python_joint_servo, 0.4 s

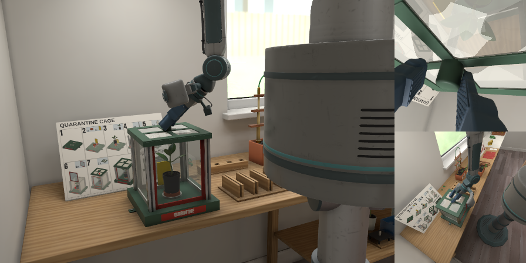R joints -39 61 121 -36 -47 -1, 382 426 281, 16 69 -71, -97 24 1, 41. Torso joints 508. Base. Camera -646 294 477, 98 3 -21, 2 -100 -3
arm.servo_j([-0.687, 1.070, 2.112, -0.625, -0.820, -0.021])
arm.gripper.move(0.041)
torso.move(0.508)
base.move(0.000, 0.000, 0.000)

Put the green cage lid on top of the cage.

arm.servo_j([-0.645, 0.992, 2.214, -0.662, -0.835, -0.042])
